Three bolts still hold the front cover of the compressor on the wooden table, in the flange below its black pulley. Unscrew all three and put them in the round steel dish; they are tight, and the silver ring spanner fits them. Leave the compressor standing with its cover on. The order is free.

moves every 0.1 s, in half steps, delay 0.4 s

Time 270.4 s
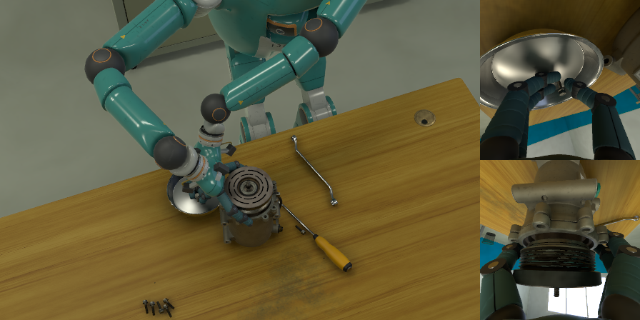C557 R482902482566575495500506600112t500434646i512566647m488560647e405861548 L456933502478583449556468424011t500516645i512492643m488484646e530866569

L516442530t500489496i500509498m500509497
L529430543t500491497
L550434543t500505502i500497501m500496501
L570444538m500494502
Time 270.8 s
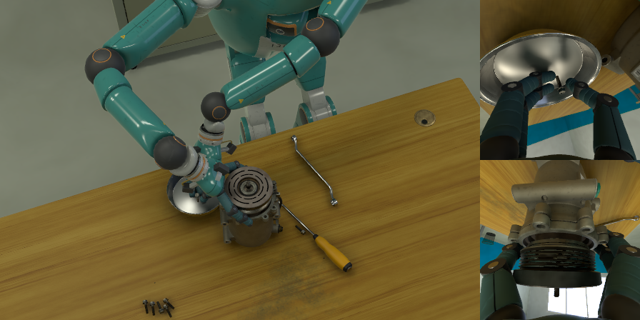C557 R482902482566575495500506600112t500434646i512566646m488560647e405861548 L456931503478583449556468424017t500517645i512483646m488484647e532865568

L582450531e591438481
L586454526502502499500e593442491
L590458513504510500500i500499501e602456494
L591460498504516500500e608470498
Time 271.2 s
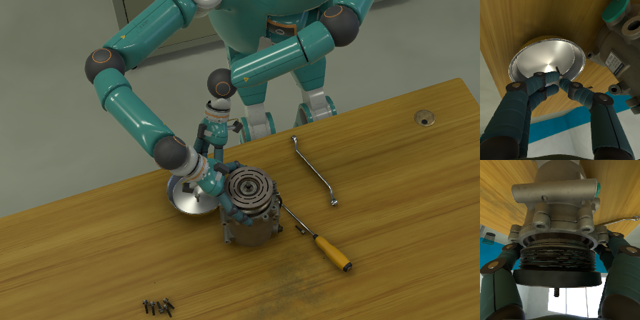C557 R482902482566575495500506600112t500434646i512566647m488560647e405861548 L462918511478583449556468424001t500508642i512490644m488491644e543850563

L591462481505522502500e612484503
L589466469506528504500
L584470456506532504500
L573474443506534504500
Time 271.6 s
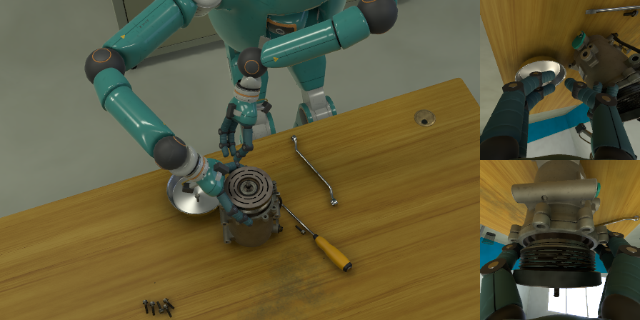C557 R482902482566575495500506600112t500434646i512566647m488560647e405861548 L480908516476583450554469422014t500516645i512484646m488485646e564838561

L553484425506534504500
L532494413503532503500
L516498424503526501500e474542486
L508500446501518502500e471526490
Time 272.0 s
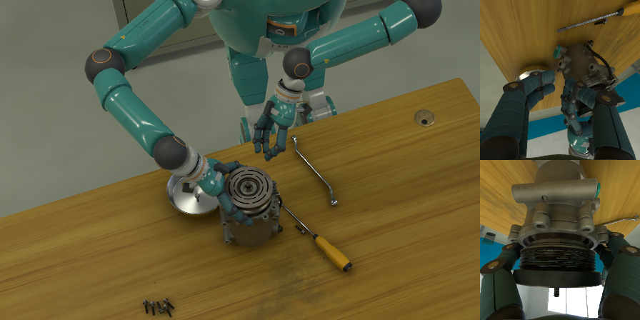C557 R482902482566575495500506600112t500434646i512566647m488560647e405861548 L499900510465584459538473412014t500516645i512484647m488485646e588837562

L503500473501510502500
L501502491500504500500
hold
hold
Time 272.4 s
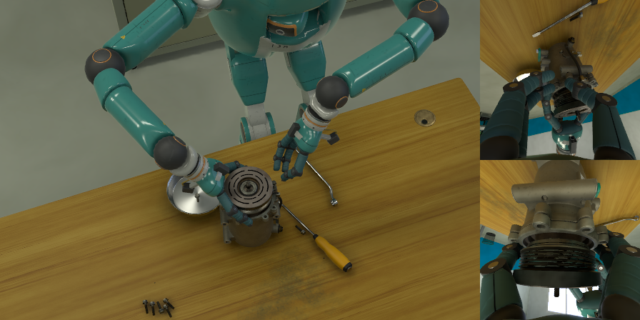C557 R483902482566575495500506600112t500434646i512566646m488560647e405861548 L508899494455585473518478404014t500516645i512484647m488485646e590847560

L495498498
L487498494
L483500494497500499500
L485502493
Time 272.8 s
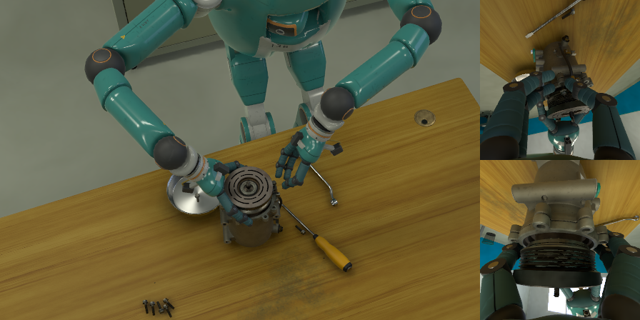C557 R482902482566575495500506600112t500434646i512566646m488560647e405861548 L508899490453585475513479403014t500516645i512484647m488485646e587849559

L486500492
L487500494
L490500497
hold
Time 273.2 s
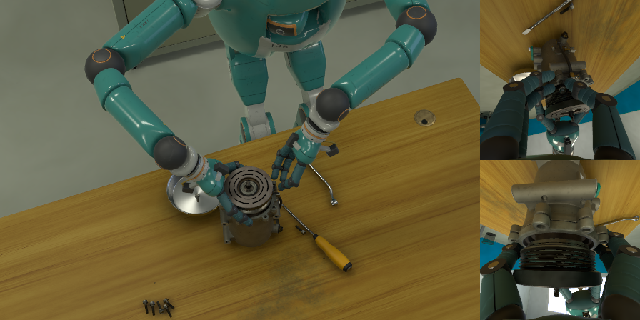C557 R482902482566575495500506600112t500434646i512566646m488560647e405861548 L505899489454585474513478403014t500516645i512484647m488485646e584850559

Lt500502501
hold
hold
L500504500489500493500t500503501
